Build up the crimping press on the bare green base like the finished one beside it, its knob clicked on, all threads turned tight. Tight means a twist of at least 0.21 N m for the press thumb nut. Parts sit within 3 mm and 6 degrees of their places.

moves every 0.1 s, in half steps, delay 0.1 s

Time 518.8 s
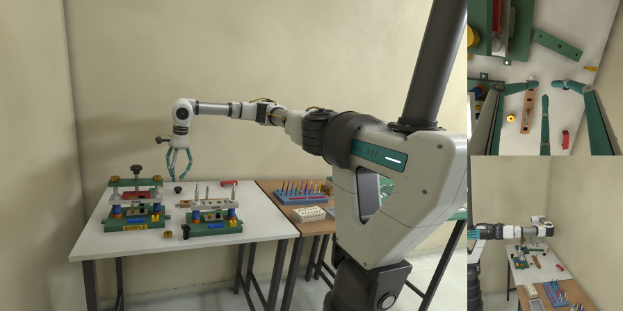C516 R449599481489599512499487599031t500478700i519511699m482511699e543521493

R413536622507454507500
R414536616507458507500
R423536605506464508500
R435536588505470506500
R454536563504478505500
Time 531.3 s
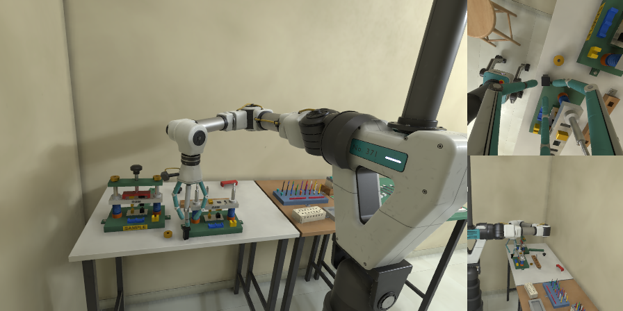C516 R477612417501600500493500600038t500474699i522513699m478513699e528528488

hold
R502502499
hold
hold
R503512498500498500500
R502524499
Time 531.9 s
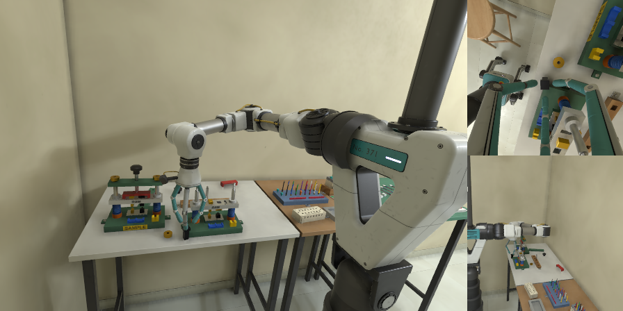C516 R477614417500600500494500600038t500474699i522513699m478513699e528528488

R502530499
R502524499
hold
hold
R503500498
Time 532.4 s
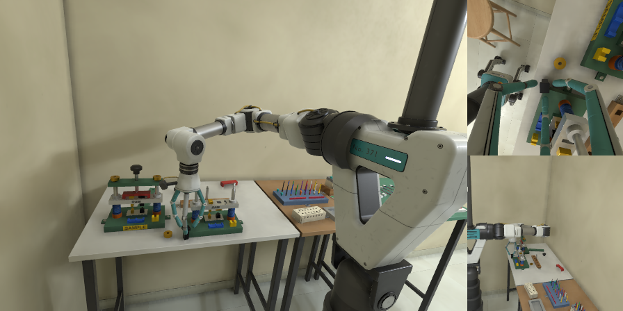C516 R476618417501600500493500600038t500474699i522513699m478513699e528529487

Rt500502500i498499500m502499500
Rt500504500i496498500m504497500
Rt500504500
Rt500504500i496498500m504498500
Rt500504500i496497500m504498500
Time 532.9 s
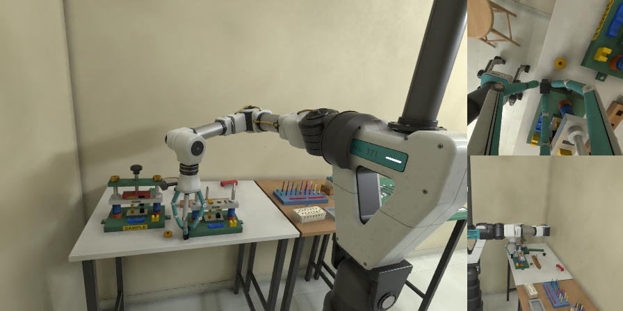C516 R477619417500600500493500600029t500479699i518511699m482510699e528529487

Rt500504500m504498500
Rt500504500i496498500m504498500
Rt500499500i501500500m504498500
Ri501500500m504498500
Rt500506498i494495498m506496498
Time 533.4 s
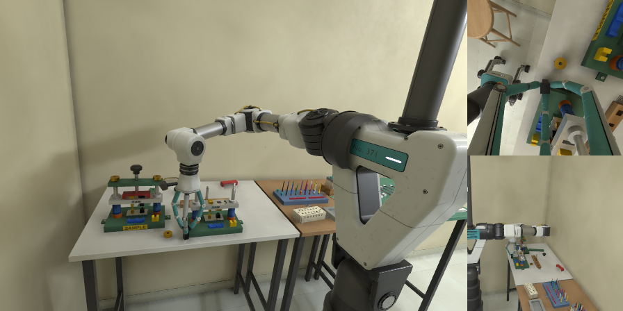C516 R477618417501600500493500600023t500480700i517510700m488508699e528529487

Rt500512496i486492495m511493495
Rt500510497i489493496m508495496
Rt500510497i488492495m509494496
Ri487491495m510494496
R502498499
